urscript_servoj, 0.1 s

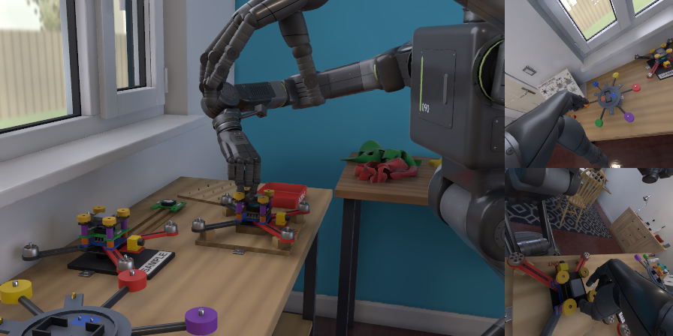R joints 71 47 -74 91 111 -79 -77, 428 -169 865, 0 0 -100, -43 90 0, 16, tips 15 26 124, 15 69 126, 7 44 74, -10 40 66, -21 39 59. L joints 96 75 -59 108 81 -90 30, 448 386 1136, 0 0 -100, -100 0 0, 96, tips 15 12 123, 21 -106 124, 4 -106 125, -13 -107 122, -28 -104 102. Torso joints 277. Camera 509 978 1194, -8 -97 -23, -100 8 2
servoj([1.2346, 0.8121, -1.2992, 1.5863, 1.9312, -1.3774, -1.3398]) # right
rq_move(213) # right
set_thumb([0.015, 0.026, 0.124]) # right
set_index([0.015, 0.069, 0.126]) # right
set_middle([0.007, 0.044, 0.074]) # right
set_ring([-0.010, 0.040, 0.066]) # right
set_little([-0.021, 0.039, 0.059]) # right
servoj([1.6749, 1.3106, -1.0367, 1.8786, 1.4198, -1.5736, 0.5287]) # left
rq_move(0) # left
set_thumb([0.015, 0.012, 0.123]) # left
set_index([0.021, -0.106, 0.124]) # left
set_middle([0.004, -0.106, 0.125]) # left
set_ring([-0.013, -0.107, 0.122]) # left
set_little([-0.028, -0.104, 0.102]) # left
set_torso([0.277])

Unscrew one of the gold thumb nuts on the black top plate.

servoj([1.2428, 0.7648, -1.2978, 1.5490, 1.9248, -1.3881, -1.3252]) # right
rq_move(216) # right
set_index([0.015, 0.068, 0.125]) # right
set_ring([-0.010, 0.040, 0.065]) # right
set_little([-0.021, 0.039, 0.058]) # right
servoj([1.6745, 1.3088, -1.0374, 1.8762, 1.4183, -1.5731, 0.5277]) # left
